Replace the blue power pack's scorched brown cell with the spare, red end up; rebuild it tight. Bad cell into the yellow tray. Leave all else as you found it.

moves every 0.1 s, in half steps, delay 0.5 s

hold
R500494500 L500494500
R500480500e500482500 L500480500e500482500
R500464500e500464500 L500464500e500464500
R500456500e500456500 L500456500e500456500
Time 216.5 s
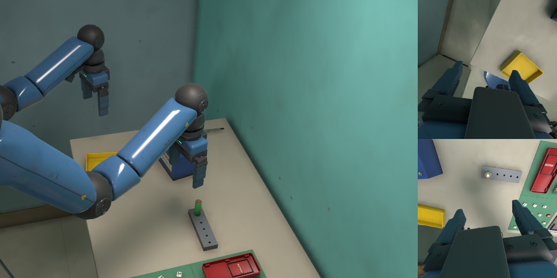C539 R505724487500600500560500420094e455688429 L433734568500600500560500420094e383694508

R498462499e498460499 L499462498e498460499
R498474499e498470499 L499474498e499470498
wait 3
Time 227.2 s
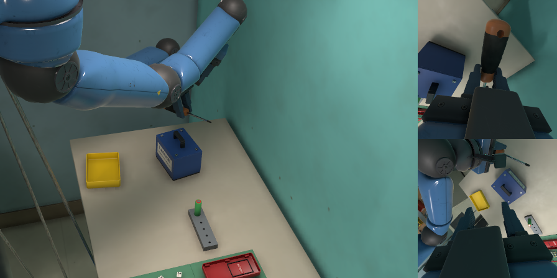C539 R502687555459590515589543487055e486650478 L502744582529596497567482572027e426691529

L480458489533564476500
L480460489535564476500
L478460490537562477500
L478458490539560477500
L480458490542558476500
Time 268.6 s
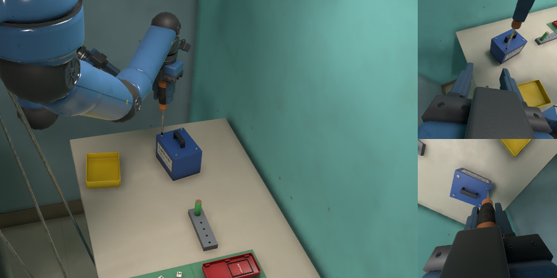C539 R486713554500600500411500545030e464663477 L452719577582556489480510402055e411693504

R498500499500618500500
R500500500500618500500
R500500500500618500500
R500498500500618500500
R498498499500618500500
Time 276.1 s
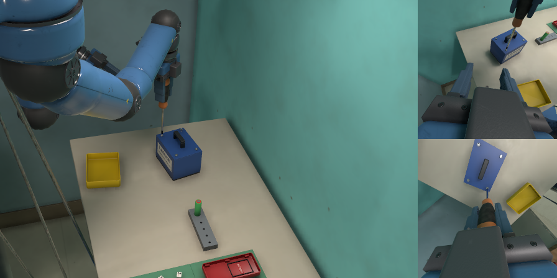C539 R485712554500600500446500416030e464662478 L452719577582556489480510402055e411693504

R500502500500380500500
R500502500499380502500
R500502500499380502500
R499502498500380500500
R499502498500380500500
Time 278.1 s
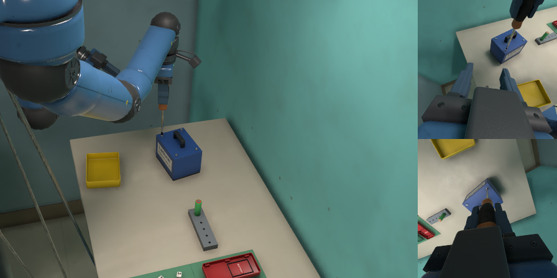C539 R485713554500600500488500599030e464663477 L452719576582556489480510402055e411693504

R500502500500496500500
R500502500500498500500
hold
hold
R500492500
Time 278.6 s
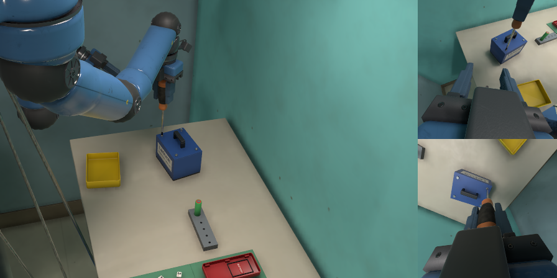C539 R486713554500600500411500547030e464663477 L452719577582556489480510402055e411693504

R500482500500508500500
R500484500500550500500
R501492498500594500500
R501498498500614500500
R498500499500618500500
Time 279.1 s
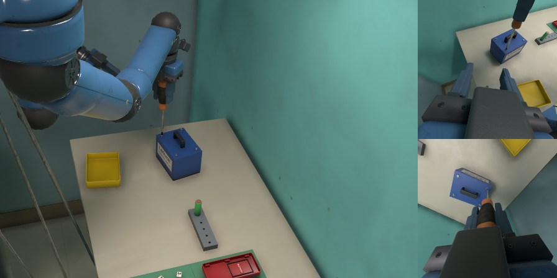C539 R486713554500600500411500545030e464663477 L452719577582556489480510402055e411693504

R498500499500618500500
R500498500500618500500
R500498500500618500500
R498498499500618500500
R498500499498618499500
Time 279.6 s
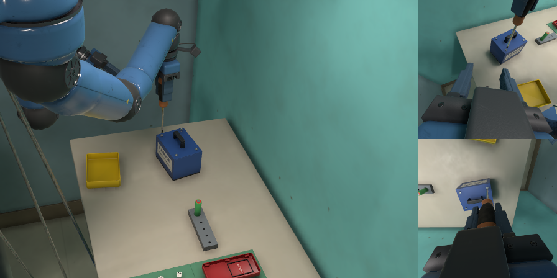C539 R486710554500600500461500592030e464663477 L452719577582556489480510402055e411693504

R500500500498618499500
R500498500500618500500
R498498499500618500500
R500498500500618500500
R500498500501618498500
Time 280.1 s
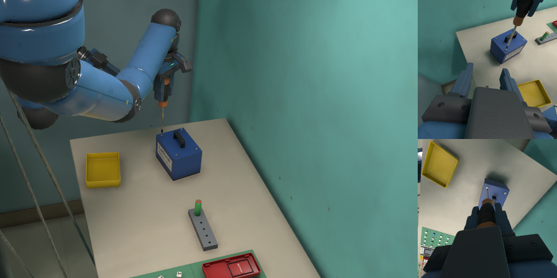C539 R485710554500600500565500576030e464663477 L452719577582556489480510402055e411693504

R500500500501618498500
R498500499500618500500
R500500500500618500500
R500500500500620500500
R500502500502620501500
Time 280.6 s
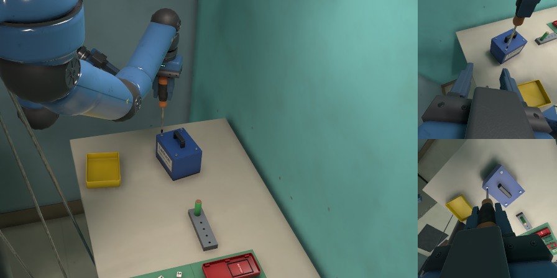C539 R485710554500600500597500475030e464662478 L452719577582556489480510402055e411693504

R500502500502618501500
R500502500500618500500
R502504501500610500500
R500508500500568500500
R501512498500516500500
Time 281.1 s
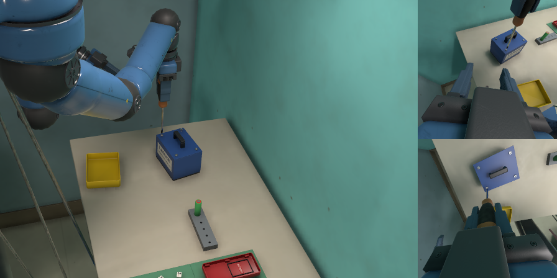C539 R485711554500600500519500402030e464662478 L452719577582556489480510402055e411693504

R500508500500454500500
R498504499500406500500
R498502499500386500500
R500502500500380500500
R500502500500380500500
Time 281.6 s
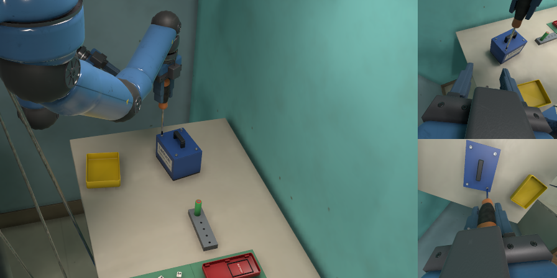C539 R485712554500600500439500421030e464662477 L452719577582556489480510402055e411693504

R500502500500380500500
R500502500500380500500
R500502500500380500500
R501502498500380500500
R501502498500380500500
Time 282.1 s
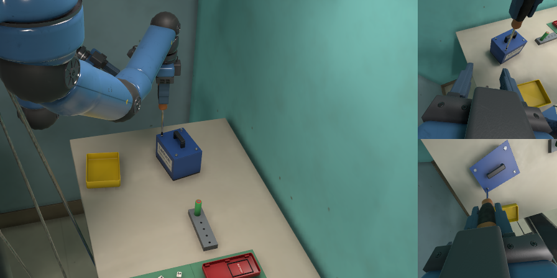C539 R485713554500600500524500403030e464663477 L452719576582556489480510402055e411693504

R501502498500382500500
R500502500500380500500
R500502500500380500500
R500502500500380500500
R500502500500382500500
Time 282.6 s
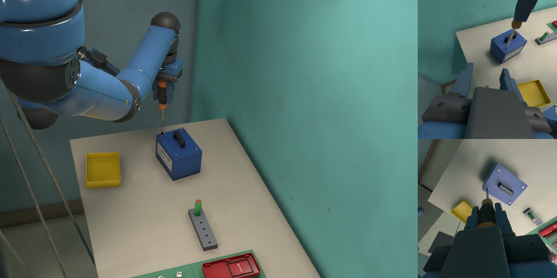C539 R485713554500600500598500480030e464663477 L452719577582556489480510402055e411693504

R500502500500382500500
R500502500500380500500
R500502500500380500500
R500502500500380500500
R500502500500380500500
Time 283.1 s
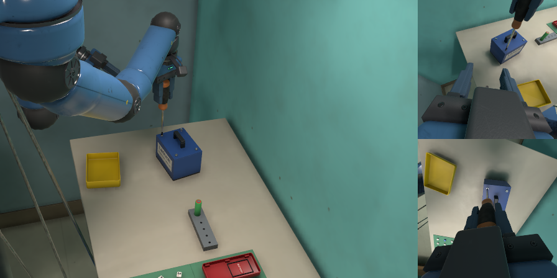C539 R485713554500600500561500579030e464663477 L452719576582556489480510402055e411693504

R500502500500380500500
R500502500500390500500
R500502500500430500500
R500502500500474500500
hold
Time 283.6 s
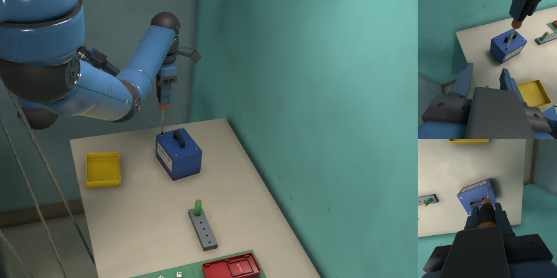C539 R485713554500600500456500590030e464663477 L452719577582556489480510402055e411693504

hold
R500492500
R500482500500508500500
R500484500500550500500
R500492500500594500500
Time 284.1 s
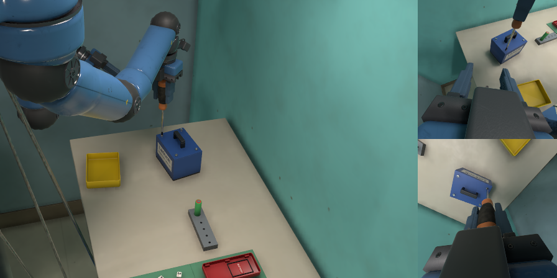C539 R485713554500600500411500545030e464663477 L452719577582556489480510402055e411693504

R501498498500614500500
R501498498500618500500
R498500499500618500500
R498500499500618500500
R500498500500618500500
R500498500500618500500
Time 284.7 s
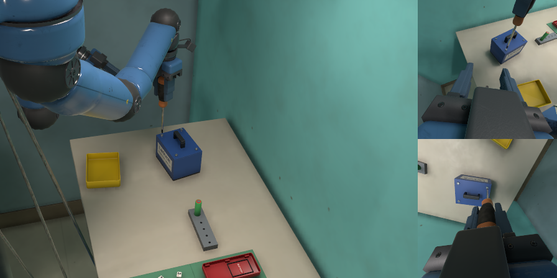C539 R486710554500600500433500574030e464662478 L452719577582556489480510402055e411693504

R500498500500618500500
R498500499500618500500
R498500499500618500500
R498500499500618500500
R500498500500618500500
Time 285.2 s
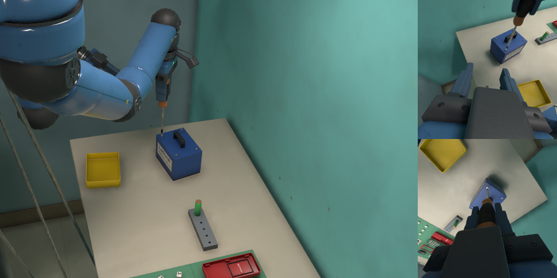C539 R485710554500600500526500597030e464662477 L452719577582556489480510402055e411693504

R500498500500618500500
R500498500500618500500
R500500500500618500500
R500500500500618500500
R500500500500618500500
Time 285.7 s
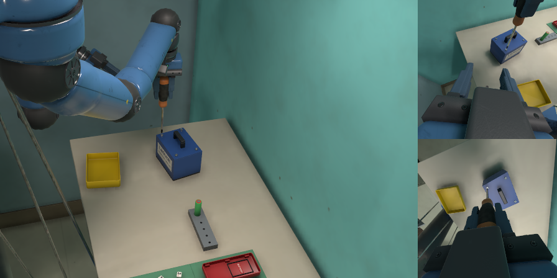C539 R485710554500600500600500508030e464663477 L452719577582556489480510402055e411693504

R500500500500618500500
R500502500500618500500
R500504500500620500500
R500504500500612500500
R500508500500568500500
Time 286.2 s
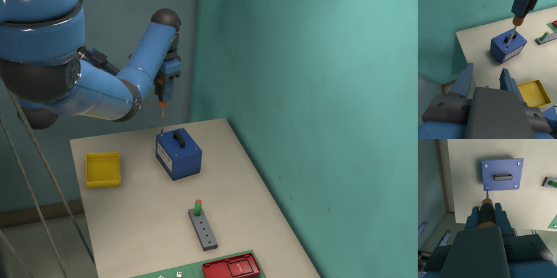C539 R485710554500600500551500414030e464662477 L452719577582556489480510402055e411693504

R500512500500516500500
R501508498500454500500
R498504499500406500500
R498502499500386500500
R500502500500382500500
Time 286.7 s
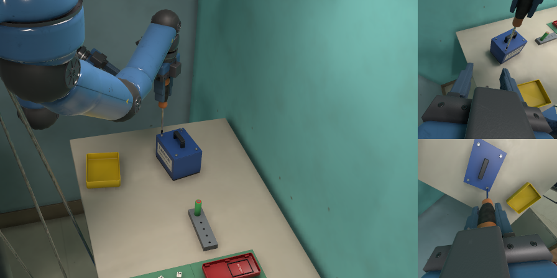C539 R485711554500600500446500416030e464662477 L452719577582556489480510402055e411693504

R500502500500380500500
R500502500500380500500
R500502500500380500500
R500502500500380500500
R500502500500380500500
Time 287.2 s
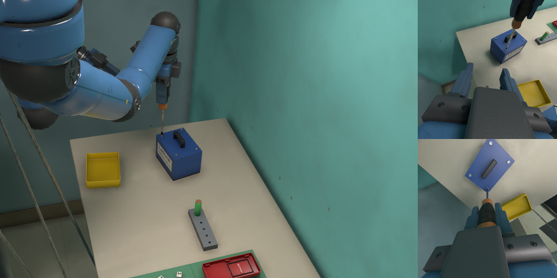C539 R485713554500600500480500402030e464663477 L452719576582556489480510402055e411693504

R501502498500380500500
R501502498500382500500
R500502500500382500500
R500502500500380500500
R500502500500380500500
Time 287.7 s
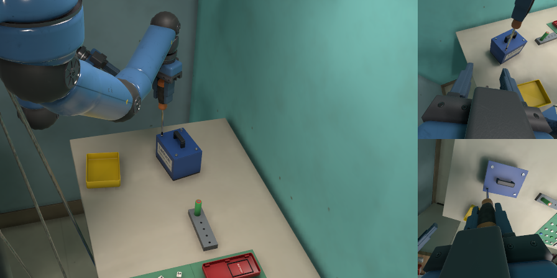C539 R485713554500600500586500448030e464662477 L452719576582556489480510402055e411693504

R500502500500382500500
R500502500500382500500
R500502500500380500500
R500502500500380500500
R500502500499382502500
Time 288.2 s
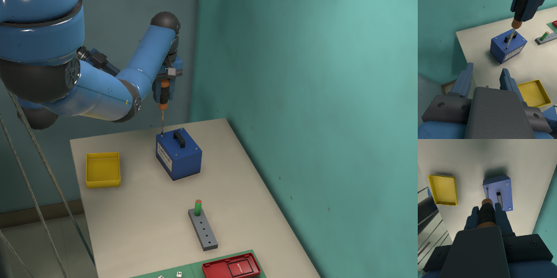C539 R485713554500600500584500555030e464663477 L452719576582556489480510402055e411693504

R500502500499382502500
R500502500500380500500
R500502500500388500500
R500502500500432500500
R500502500500476500500
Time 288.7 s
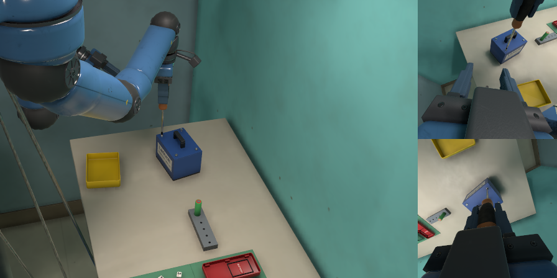C539 R485713554501600500487500599030e464663477 L452719577582556489480510402055e411693504

hold
hold
R500492500
R500482500500510500500
R500484500500552500500
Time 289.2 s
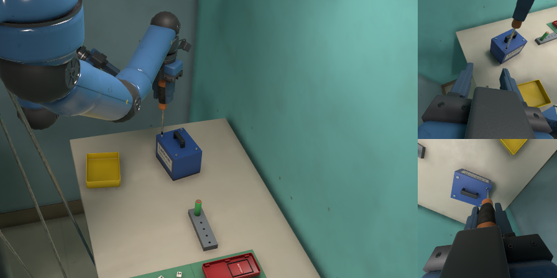C539 R485713554500600500411500546030e464663477 L452719577582556489480510402055e411693504

R500492500500594500500
R501498498500614500500
R501498498500618500500
R498500499500618500500
R498500499500618500500
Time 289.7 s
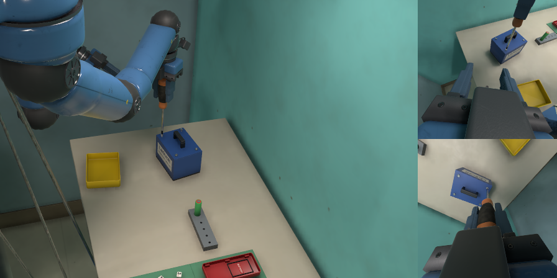C539 R486711554500600500411500546030e464663477 L452719577582556489480510402055e411693504

R498498499500618500500
R500498500500618500500
R500500500500618500500
R500500500500618500500
R498498499500618500500
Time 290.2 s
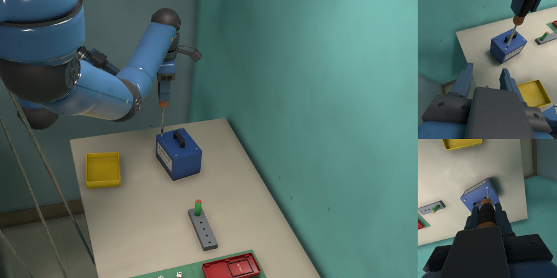C539 R486710554500600500493500600030e464662477 L452719577582556489480510402055e411693504

R498498499500620500500
R498500499500618500500
R500500500500618500500
R500498500500618500500
R500498500500618500500
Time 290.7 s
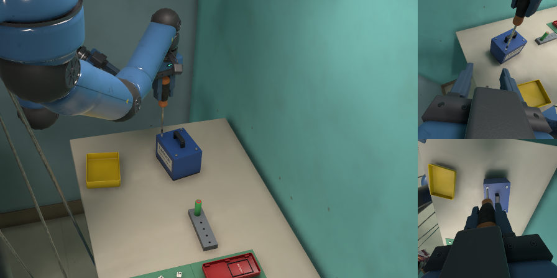C539 R485710554500600500586500550030e464662477 L452719577582556489480510402055e411693504

R500500500500618500500
R500500500500618500500
R500500500500618500500
R500502500500620500500
R502504501500618500500
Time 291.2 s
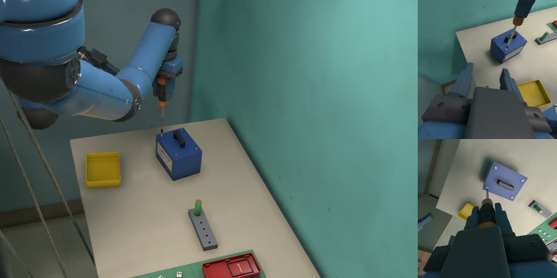C539 R485710554500600500583500444030e464662477 L452719577582556489480510402055e411693504

R502504501500610500500
R500508500500568500500
R498512499500516500500
R499508498500454500500
R498504499500406500500
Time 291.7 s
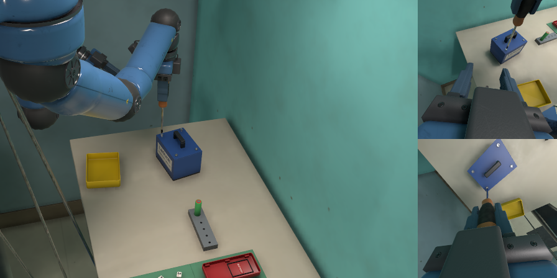C539 R485711554500600500486500401030e464662477 L452719577582556489480510402055e411693504

R498502499500386500500
R500502500500382500500
R500502500500380500500
R500502500500380500500
R500502500500382500500
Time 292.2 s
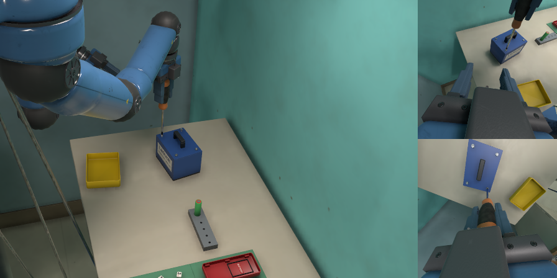C539 R485713554500600500451500413030e464662477 L452719577582556489480510402055e411693504

R501504498500382500500
R501504498500380500500
R500504500500380500500
R500504500500382500500
R500504500500382500500
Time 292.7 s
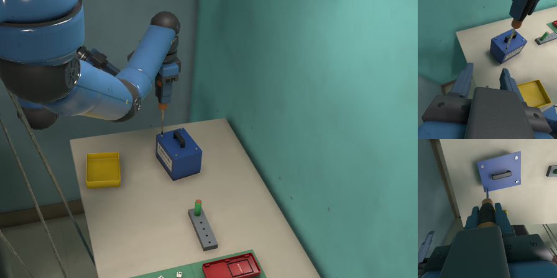C539 R485712554500600500555500417030e464663477 L452719577582556489480510402055e411693504

R500504500500380500500
R500504500500380500500
R500504500500382500500
R502504501500382500500
R502504501499380502500
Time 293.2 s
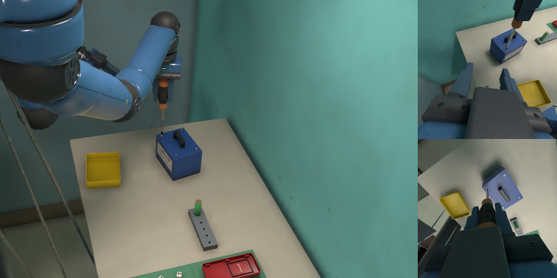C539 R485712554500600500599500513030e464663477 L452719576582556489480510402055e411693504

R500504500499380502500
R500504500500382500500
R500504500500382500500
R500504500500380500500
R500504500499388502500
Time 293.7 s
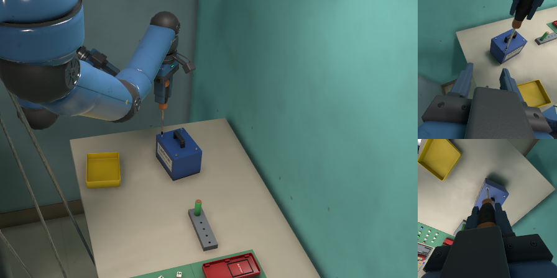C539 R485712554501600500532500595030e464663477 L452719576582556489480510402055e411693504

R500502500499430502500
hold
hold
hold
R499492498
